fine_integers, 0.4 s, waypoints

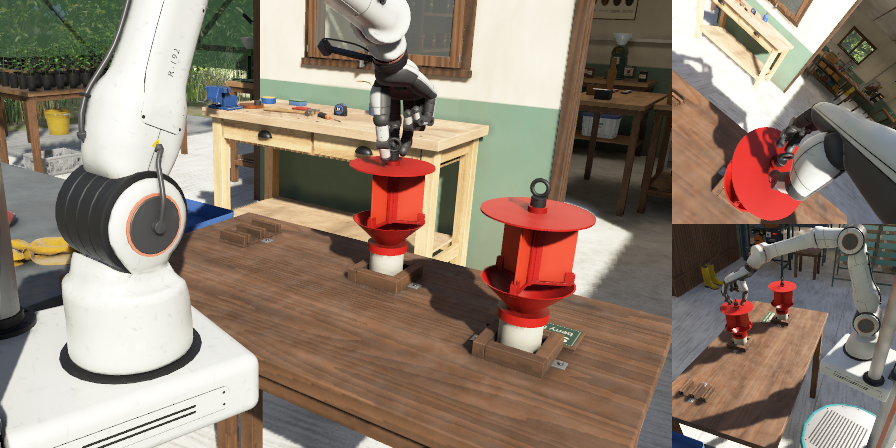R 691 204 1144, 5 1 -100, 91 42 5, 44, tips 21 34 176, 33 100 178, 9 99 178, -14 57 94, -30 55 84. Base. Camera -193 -709 1392, 60 74 -31, 78 -62 4
69073,20371,114424,16703,26217,520,4422,2127,3385,17607,3312,9963,17822,921,9911,17816,-1394,5671,9386,-3050,5539,8426,0,0,0

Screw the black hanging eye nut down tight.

69120,20294,114403,9880,29634,746,4425,2141,3393,17609,3316,10017,17821,918,9874,17768,-1395,5674,9355,-3024,5503,8399,10,1,1
